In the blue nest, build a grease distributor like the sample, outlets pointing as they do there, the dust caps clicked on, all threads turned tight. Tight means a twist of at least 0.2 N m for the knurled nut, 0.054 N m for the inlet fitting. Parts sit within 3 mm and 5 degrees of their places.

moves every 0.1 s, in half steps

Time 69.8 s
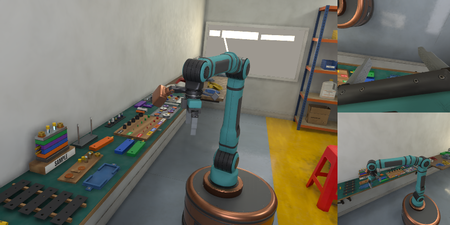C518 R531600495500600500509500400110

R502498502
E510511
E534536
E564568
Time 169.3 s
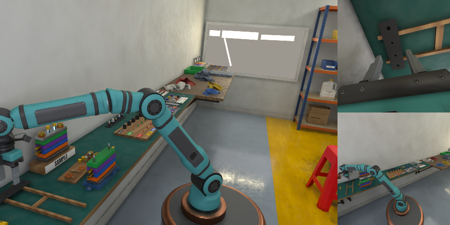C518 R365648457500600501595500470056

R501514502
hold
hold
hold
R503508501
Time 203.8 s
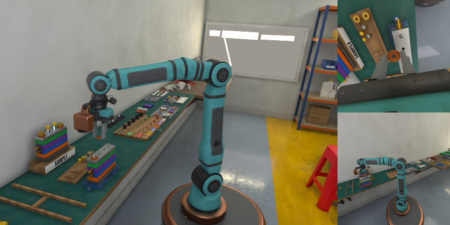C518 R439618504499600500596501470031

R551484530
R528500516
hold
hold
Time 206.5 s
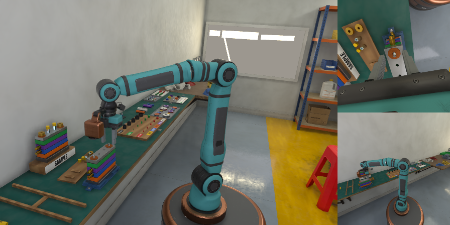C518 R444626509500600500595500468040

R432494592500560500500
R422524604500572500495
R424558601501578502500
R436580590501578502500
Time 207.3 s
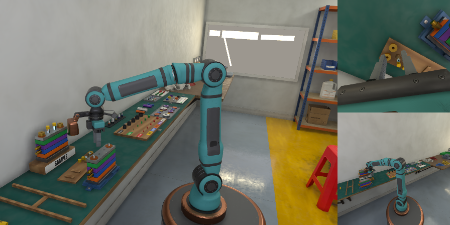C518 R425644534500600500548500412035

R501528503
hold
hold
hold
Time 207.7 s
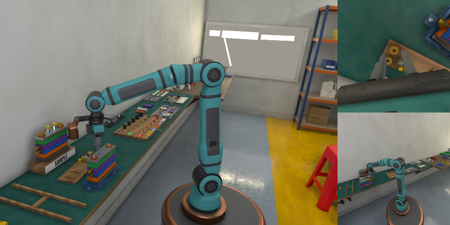C518 R425648534500600500547500411035

R503510499
R503522499
R503536499
R503542499
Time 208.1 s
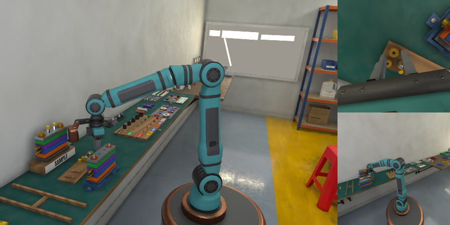C518 R425653534500600500547500412035

R503538499
R502530501
R502516501
hold
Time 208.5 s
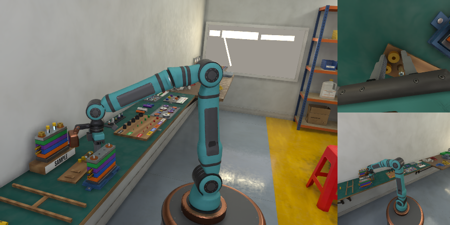C518 R425658534500600500547500412035

hold
R502496501500500500465
hold
hold
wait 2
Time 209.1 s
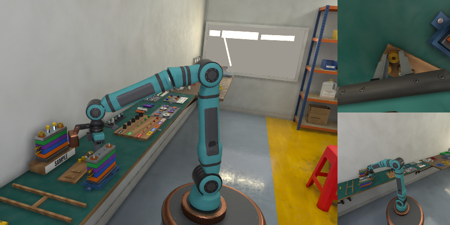C518 R425658534500600500547500412025

hold
R502478501499496502500
R503456499499486502500
R504426493500458500500
R506408485500428500500
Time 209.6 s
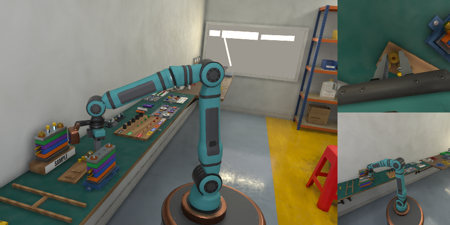C518 R425652534500600500554500416025

R506404473500404500500
R511408462500394500500
R513420451500390500500
R513432445499388498500
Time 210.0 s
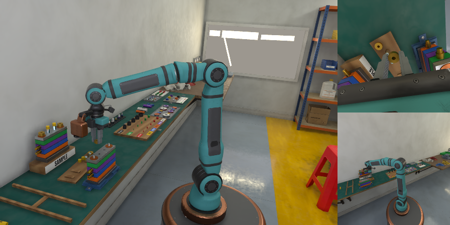C518 R427636528499600500593501462025

R514442440499388498500
R515450437500388498500
R515454433500388500500
R515458431500388500500
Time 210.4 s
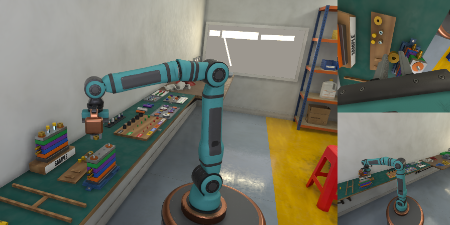C518 R429627517500600500596500529025

R515462429500388500500
R518466429500388500500
R518468426498388499500
R519468424499388499500
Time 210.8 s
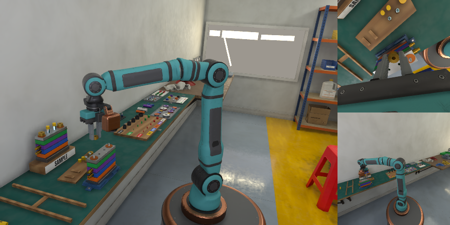C518 R432621504499600500556500583025

R519472417499390498500
R521474414500392500500
R521478414500402500500
R519482420500414500500
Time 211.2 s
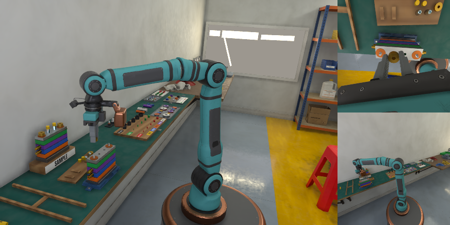C518 R435617490500600500493500600025

R514496439500438500500
R510506459500460500500
R506508481
R505502493498492499500
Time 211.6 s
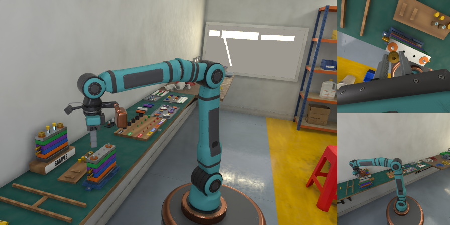C518 R437617481500600501464499593025

hold
hold
hold
R501518503
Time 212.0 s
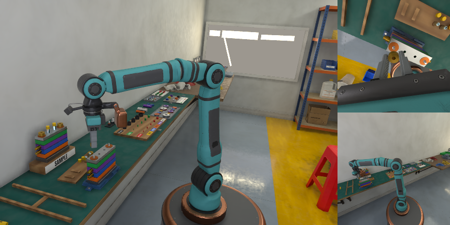C518 R437617480500600500463500593025

R501536503
R501548503
R501542503
R502530501
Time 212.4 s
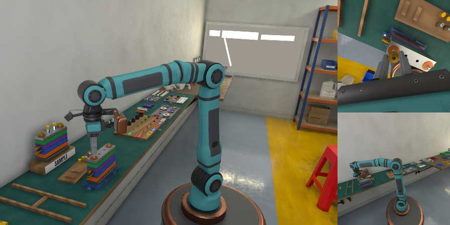C518 R437624480500600500463500593025

R502520501
R502514501
R501512503
R501508503
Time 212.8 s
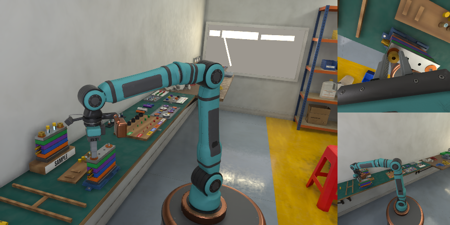C518 R437628480500600500463500593025

hold
hold
R501500503500544500500
R501500503500590500500
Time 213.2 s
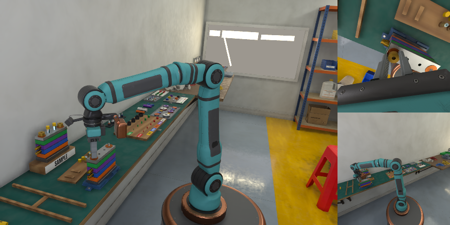C518 R437628480500600500468500595025

R501500503500624500500
R502500502500632500500
R502500502500634502500
R500500502500634500500
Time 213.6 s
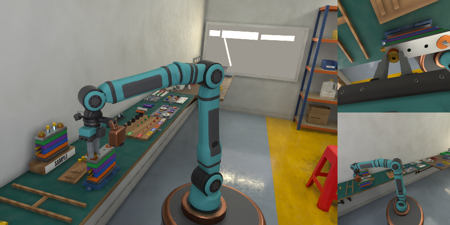C518 R437628480500600500533500595025

R501500502500634500500
R501500502500634500500
R501500501500634500500
R502500501500634500500
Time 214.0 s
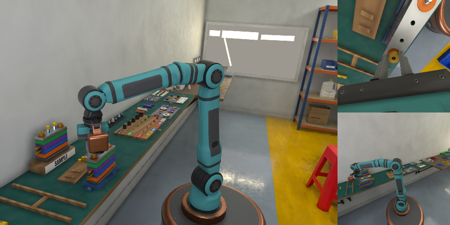C518 R437628480500600500591500542025

R501500503500632500500
R502500502500632500500
R502500502500634500500
R501500502500634500500
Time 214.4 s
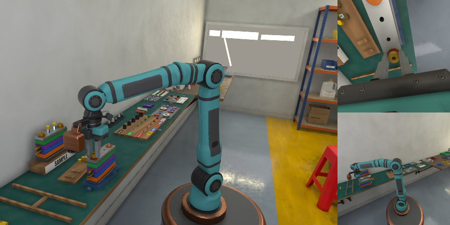C518 R437629480500600500593500464025

R501500502500634500500
R501500502500634500500
R502500501500634500500
R502500501500634500500
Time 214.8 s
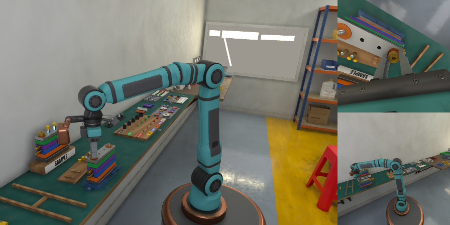C518 R437629480500600500529500404025

R501500502500634500500
R502500502500634500500
R502500502500632500500
R501500502500632500500
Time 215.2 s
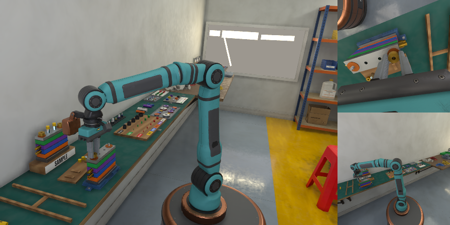C518 R437629480500600500452500413025

R501500502500634500500
R501500502500634500500
R502500501500634500500
R501500503500634500500
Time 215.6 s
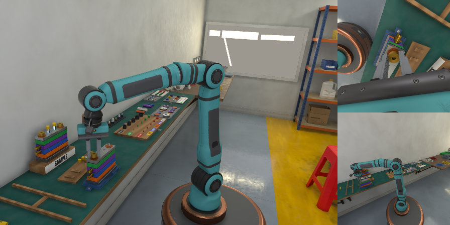C518 R437629480500600500403500474025

R501500502500634500500
R502500502500634500500
R502500502500632500500
R501500502500606500500
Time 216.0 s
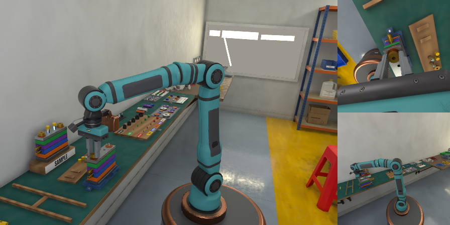C518 R437629480500600500414500551025

R501500502500562500500
hold
hold
hold
